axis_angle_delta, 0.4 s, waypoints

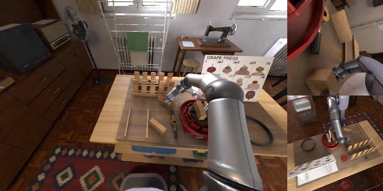R 557 -171 48, 27 25 -93, -67 74 0, 23, tips 12 21 104, 20 57 105, 5 57 105, -8 34 53. Base. Head -1 48. Camera 130 -3 584, 67 -1 -74, -1 -100 0

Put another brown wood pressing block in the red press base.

position: -1.0 -0.6 4.2; rotation: -0.14 0.01 -0.99 11.5; gripper: 0.8; thumb: 0.2 1.8 -0.5; index: -0.1 -1.1 -0.3; middle: 0.0 -0.9 -0.3; ring: 0.0 0.0 -0.3
base: 0.0 0.0 0.0
